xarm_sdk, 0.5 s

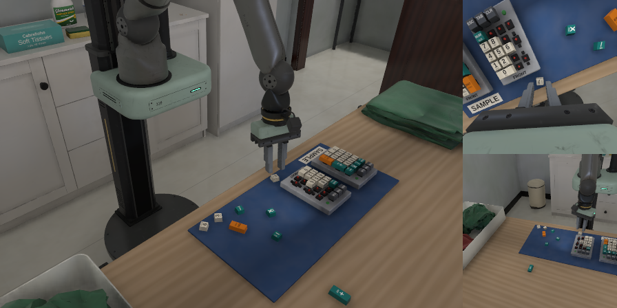R 535 37 46, 13 -4 -99, -33 -94 -1, 24. Base. Camera 978 -572 596, -57 59 -57, 70 71 2
arm.set_servo_cartesian([535.2, 36.6, 45.8, -179.7, -8.1, -19.4])
arm.set_gripper_position(185)
base.move(0.0, 0.0, 0.0)

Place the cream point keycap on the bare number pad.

arm.set_servo_cartesian([538.1, 35.4, 33.5, -179.9, -7.9, -19.3])
base.move(0.0, -0.1, 0.0)
